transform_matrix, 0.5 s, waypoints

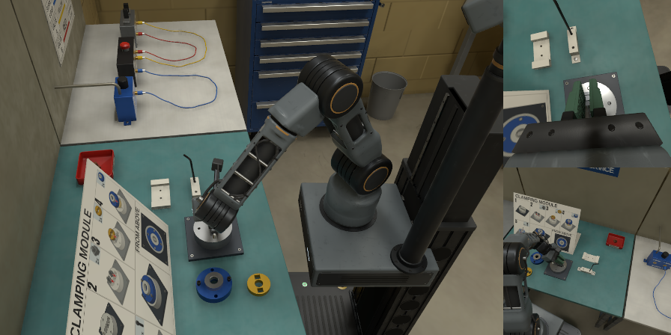R 434 55 98, 10 -71 -70, -99 -15 1, 11. Base. Camera 390 777 903, -5 -73 -68, -100 3 4
matrix: 0.109 -0.989 0.103 0.434 -0.689 -0.150 -0.710 0.055 0.717 0.007 -0.697 0.098; gripper: 0.011
base: 0.000 0.000 0.000

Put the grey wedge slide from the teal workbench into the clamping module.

matrix: 0.105 -0.989 0.107 0.434 -0.688 -0.150 -0.710 0.055 0.718 0.001 -0.696 0.072; gripper: 0.000
